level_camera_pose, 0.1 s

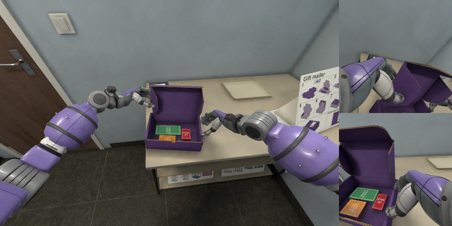R 147 451 355, -58 81 4, 13 4 99, 57, tips 18 11 124, 21 83 125, 4 82 125, -12 83 122. L -70 386 457, 90 42 -6, -6 0 -100, 51, tips 15 -12 125, 21 -79 125, 4 -78 125, -13 -79 121. Base. Camera 1357, 0 71 70, 100 0 0
R537613339442581504513504599057t500500500i500500500m500500500r500500500 L482596364590542494494500400051t500500500i500500500m500500500r500500500 B500500500

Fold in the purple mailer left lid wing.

R536615338443582504513504599054t497502500i500499500m500499500r499500499 L483597365590542495494500400050t502498499
